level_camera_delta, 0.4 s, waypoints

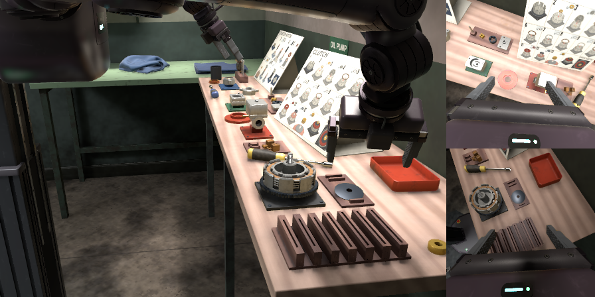R 240 253 618, 12 84 52, 98 0 -22, 110. L 26 183 1328, 55 83 14, 34 -7 -94, 110. Base. Camera 388, 0 36 93, 100 1 0

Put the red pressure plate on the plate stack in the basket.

R500501500 L492483536508485501500 B500500500
